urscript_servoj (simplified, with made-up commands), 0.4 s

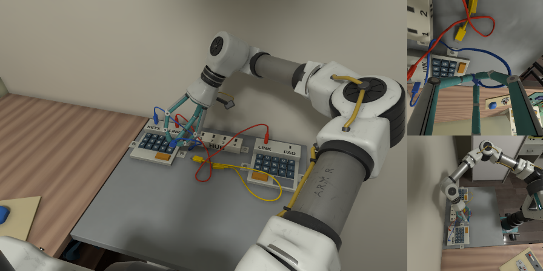R joints 112 25 -115 77 -38 74 51, 539 60 110, -31 43 -85, -91 13 39, 14, tips 0 -13 200, 13 -1 197, -11 9 197. Torso joints 291. Base. Camera -21 -202 673, 71 22 -67, 28 -96 -2
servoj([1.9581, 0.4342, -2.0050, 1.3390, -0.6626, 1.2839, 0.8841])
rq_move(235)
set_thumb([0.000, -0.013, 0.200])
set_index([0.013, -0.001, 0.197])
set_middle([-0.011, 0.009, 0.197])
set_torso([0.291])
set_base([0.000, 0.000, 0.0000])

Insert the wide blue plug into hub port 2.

servoj([2.0543, 0.4983, -2.1436, 1.3791, -0.6173, 1.1264, 1.4411])
rq_move(255)
set_index([-0.001, 0.000, 0.193])
set_middle([0.002, 0.004, 0.193])
